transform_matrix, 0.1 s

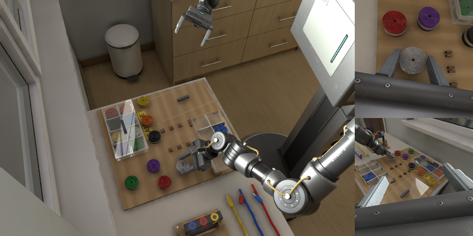R 469 -330 1012, 54 79 -27, 83 -47 30, 110. L 575 130 775, 68 -3 -73, -4 -100 0, 53. Base. Camera 676 609 1852, -9 -54 -83, -99 16 0
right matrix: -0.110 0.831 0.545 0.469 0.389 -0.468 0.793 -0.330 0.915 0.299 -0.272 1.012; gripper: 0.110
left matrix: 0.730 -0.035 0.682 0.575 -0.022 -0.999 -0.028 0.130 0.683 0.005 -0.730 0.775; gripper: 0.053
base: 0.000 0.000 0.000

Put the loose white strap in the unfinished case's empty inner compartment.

right matrix: -0.110 0.831 0.545 0.468 0.389 -0.468 0.793 -0.330 0.914 0.299 -0.272 1.012
left matrix: 0.727 -0.111 0.678 0.551 -0.078 -0.994 -0.080 0.121 0.683 0.005 -0.731 0.805; gripper: 0.043
